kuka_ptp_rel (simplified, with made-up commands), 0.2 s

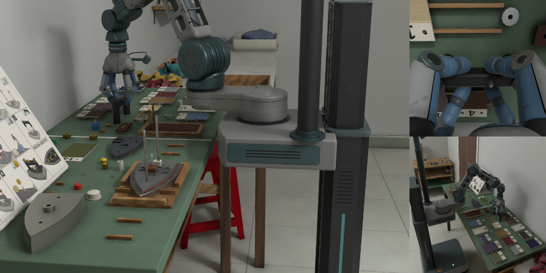R joints 4 29 21 106 0 52 -78, 545 -220 68, 1 0 -100, 71 71 0, 35, tips 0 -26 157, 26 0 157, 0 28 157, -28 0 157. Torso joints 580. Base. Camera -12 1470 493, 15 -94 -31, -99 -15 -2

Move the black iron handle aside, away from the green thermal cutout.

GRIP(42.6)
SET_thumb({thumb_x 0.0, thumb_y -5.0, thumb_z 0.4})
SET_index({index_x 5.1, index_y 0.0, index_z 0.3})
SET_middle({middle_x 0.0, middle_y 5.1, middle_z 0.3})
SET_ring({ring_x -5.1, ring_y 0.0, ring_z 0.2})
